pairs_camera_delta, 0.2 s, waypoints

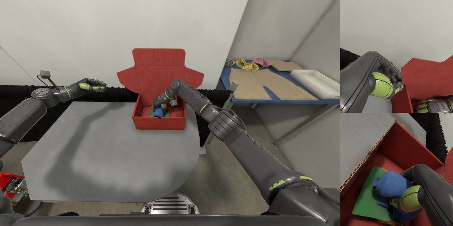R -63 -1 711, 0 67 75, -100 -5 4, 12, tips 16 35 124, 21 62 125, 4 63 124, -13 59 122, -28 60 109. L -348 -140 594, 95 4 32, 20 72 -67, 3, tips 15 -38 124, 21 -57 125, 4 -56 125, -12 -57 121, -28 -59 109. Base. Head 0 48. Camera 1360, 0 -67 -74

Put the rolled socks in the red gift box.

R: position x=-1 y=+1 z=+3 rotation rx=-0.4 ry=+0.1 rz=+0.1 grip=+1 thumb thumb_x=-1 thumb_y=-4 thumb_z=+0 index index_x=+0 index_y=+2 index_z=+0 middle middle_x=+0 middle_y=+3 middle_z=+1 ring ring_x=+0 ring_y=+7 ring_z=+0 little little_x=+0 little_y=+7 little_z=+0 | L: position x=+0 y=+0 z=+0 rotation rx=+0.1 ry=+0.0 rz=+0.3 grip=+1 thumb thumb_x=+0 thumb_y=+0 thumb_z=+0 index index_x=+0 index_y=+0 index_z=+0 middle middle_x=+0 middle_y=+0 middle_z=+0 ring ring_x=+0 ring_y=-2 ring_z=+0 little little_x=+0 little_y=+0 little_z=+0 | base forward=+0 left=+0 turn_left=+0.0
